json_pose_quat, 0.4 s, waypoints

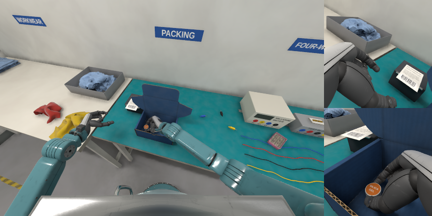R 471 94 21, -1 69 -72, 100 2 0, 14, tips 15 26 124, 15 66 125, 6 44 63. L 450 279 152, 55 -65 -53, -76 -64 1, 39, tips 15 -9 124, 16 -84 125, 6 -43 75. Base. Head 0 50. Camera 132 0 615, 64 0 -77, 0 -100 0
{"right": {"position": [0.471, 0.094, 0.021], "rotation": [0.266, -0.648, -0.663, -0.262], "gripper": 0.014, "thumb": [0.015, 0.026, 0.124], "index": [0.015, 0.066, 0.125], "middle": [0.006, 0.044, 0.063]}, "left": {"position": [0.450, 0.279, 0.152], "rotation": [0.207, 0.793, -0.367, 0.440], "gripper": 0.039, "thumb": [0.015, -0.009, 0.124], "index": [0.016, -0.084, 0.125], "middle": [0.006, -0.043, 0.075]}, "base": [0.000, 0.000, 0.000], "head": [-0.001, 0.880]}

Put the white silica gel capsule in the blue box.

{"right": {"position": [0.471, 0.095, 0.018], "rotation": [0.265, -0.649, -0.663, -0.262], "gripper": 0.000, "thumb": [0.016, 0.026, 0.124], "index": [0.015, 0.065, 0.125], "middle": [0.006, 0.045, 0.063]}}
